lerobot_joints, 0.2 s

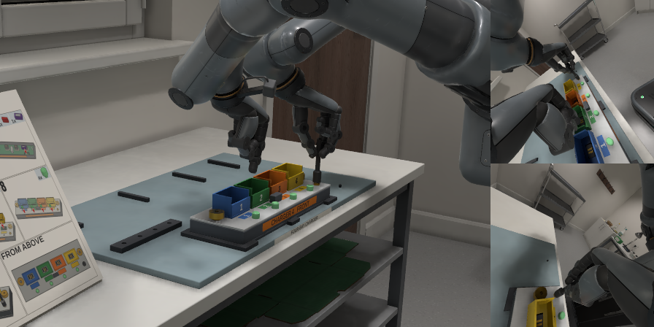R joints 102 39 -94 103 125 -108 -154, 441 -82 113, -9 -5 -100, -61 -79 9, 0, tips 17 40 122, 24 54 124, 6 54 124, -14 42 56. L joints 110 78 -127 110 -28 39 103, 477 119 121, 0 0 -100, -9 100 0, 0, tips 24 -44 81, 23 -47 124, 6 -44 75, -13 -40 67. Torso joints 516. Base. Camera -139 1297 476, 45 -85 -26, -88 -48 4
{"right_j1.pos": 102.0, "right_j2.pos": 39.5, "right_j3.pos": -94.0, "right_j4.pos": 102.7, "right_j5.pos": 124.6, "right_j6.pos": -108.2, "right_j7.pos": -153.8, "right_grip.pos": 0, "right_thumb_x.pos": 17.1, "right_thumb_y.pos": 39.6, "right_thumb_z.pos": 122.3, "right_index_x.pos": 24.1, "right_index_y.pos": 54.0, "right_index_z.pos": 123.7, "right_middle_x.pos": 5.6, "right_middle_y.pos": 53.9, "right_middle_z.pos": 124.2, "right_ring_x.pos": -13.5, "right_ring_y.pos": 42.3, "right_ring_z.pos": 56.3, "left_j1.pos": 110.3, "left_j2.pos": 78.0, "left_j3.pos": -126.8, "left_j4.pos": 109.6, "left_j5.pos": -28.0, "left_j6.pos": 39.0, "left_j7.pos": 102.7, "left_grip.pos": 0, "left_thumb_x.pos": 23.9, "left_thumb_y.pos": -44.0, "left_thumb_z.pos": 80.6, "left_index_x.pos": 23.5, "left_index_y.pos": -47.1, "left_index_z.pos": 123.8, "left_middle_x.pos": 5.6, "left_middle_y.pos": -44.1, "left_middle_z.pos": 75.1, "left_ring_x.pos": -13.1, "left_ring_y.pos": -39.9, "left_ring_z.pos": 67.2, "t1.pos": 516.1, "forward.pos": 0.0, "left.pos": 0.0, "turn_left.pos": 0.0}

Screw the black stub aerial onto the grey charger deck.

{"right_j1.pos": 101.9, "right_j2.pos": 43.7, "right_j3.pos": -93.1, "right_j4.pos": 104.3, "right_j5.pos": 127.4, "right_j6.pos": -102.8, "right_j7.pos": -142.9, "right_grip.pos": 0, "right_thumb_x.pos": 18.1, "right_thumb_y.pos": 45.6, "right_thumb_z.pos": 121.3, "right_index_x.pos": 24.1, "right_index_y.pos": 52.0, "right_index_z.pos": 123.7, "right_middle_x.pos": 5.6, "right_middle_y.pos": 51.9, "right_middle_z.pos": 123.2, "right_ring_x.pos": -13.5, "right_ring_y.pos": 41.3, "right_ring_z.pos": 59.3, "left_j1.pos": 110.4, "left_j2.pos": 78.0, "left_j3.pos": -126.8, "left_j4.pos": 109.7, "left_j5.pos": -28.1, "left_j6.pos": 38.9, "left_j7.pos": 102.8, "left_grip.pos": 0, "left_thumb_x.pos": 24.0, "left_thumb_y.pos": -44.3, "left_thumb_z.pos": 80.0, "left_index_x.pos": 23.7, "left_index_y.pos": -47.1, "left_index_z.pos": 124.0, "left_middle_x.pos": 5.6, "left_middle_y.pos": -44.1, "left_middle_z.pos": 75.0, "left_ring_x.pos": -13.3, "left_ring_y.pos": -39.6, "left_ring_z.pos": 67.6, "t1.pos": 516.1, "forward.pos": 0.0, "left.pos": 0.0, "turn_left.pos": 0.0}
